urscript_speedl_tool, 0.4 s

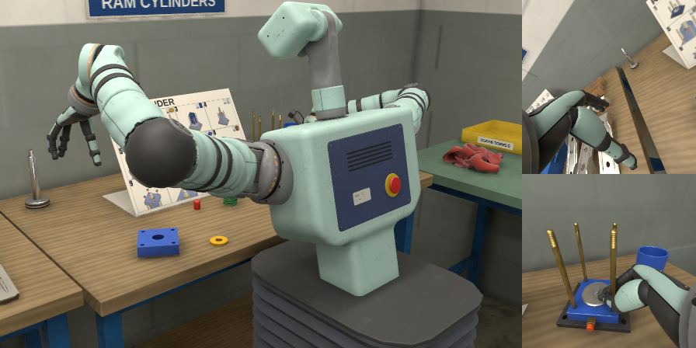R 55 514 1755, -71 71 -2, -3 0 100, 0, tips 11 42 101, 18 40 105, 4 45 104. L -342 316 992, 0 100 0, 87 0 -48, 81, tips 13 10 103, 18 -89 104, 3 -90 105. Base. Camera 576, 0 33 94, 100 -1 0

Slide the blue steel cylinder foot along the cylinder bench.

speedl(in_tool([-0.060, 0.032, -0.061, 0.00, 0.00, 0.00]), a=5) # right
rq_move(254) # right
set_thumb([0.000, 0.000, 0.000]) # right
set_index([0.000, 0.002, 0.001]) # right
set_middle([0.000, 0.000, 0.000]) # right
speedl(in_tool([0.000, 0.000, 0.000, 0.00, 0.00, 0.00]), a=5) # left
rq_move(0) # left
set_thumb([0.000, 0.000, 0.000]) # left
set_index([0.000, 0.000, 0.000]) # left
set_middle([0.000, 0.000, 0.000]) # left
set_base([0.000, 0.000, 0.000])
